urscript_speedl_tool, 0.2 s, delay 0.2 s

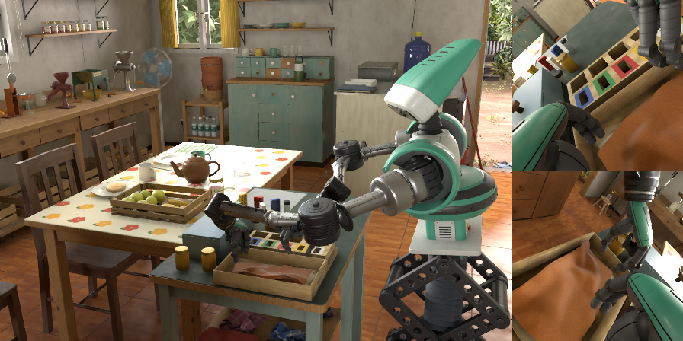R 115 709 1490, -5 100 1, -100 -5 8, 44, tips 15 18 124, 24 76 125, 6 78 125, -10 40 66, -21 39 59. L -67 729 1507, 1 100 1, -36 1 -93, 45, tips 15 -17 125, 24 -77 126, 6 -76 125, -10 -40 66, -22 -39 60. Base. Camera 1594, -1 29 96, 100 2 0

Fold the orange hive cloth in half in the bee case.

speedl(in_tool([-0.012, 0.000, 0.045, -0.03, -0.02, 0.45]), a=5) # right
rq_move(133) # right
set_thumb([0.000, 0.000, 0.000]) # right
set_index([0.000, 0.000, 0.000]) # right
set_middle([0.000, 0.000, 0.000]) # right
set_ring([0.000, 0.000, 0.000]) # right
set_little([-0.001, 0.000, 0.008]) # right
speedl(in_tool([0.001, 0.002, 0.031, 0.00, 0.00, 0.00]), a=5) # left
rq_move(138) # left
set_thumb([-0.004, 0.009, 0.001]) # left
set_index([-0.001, -0.006, -0.001]) # left
set_middle([0.000, -0.008, 0.001]) # left
set_ring([0.000, 0.005, 0.003]) # left
set_little([-0.005, 0.000, 0.001]) # left
set_base([0.000, 0.000, 0.00])
